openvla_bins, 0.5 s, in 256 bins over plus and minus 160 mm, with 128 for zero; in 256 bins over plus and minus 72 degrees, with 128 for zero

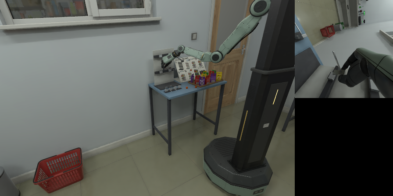R 181 -344 1596, -24 39 89, -90 24 -35, 7, tips 19 38 149, 22 74 150, 8 54 76, -14 52 67. Base. Camera 622, -8 -90 -43

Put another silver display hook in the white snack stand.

109 121 159 128 128 128 0 128 128 128 128 128 128 128 128 128 128 128 128 128 128 128
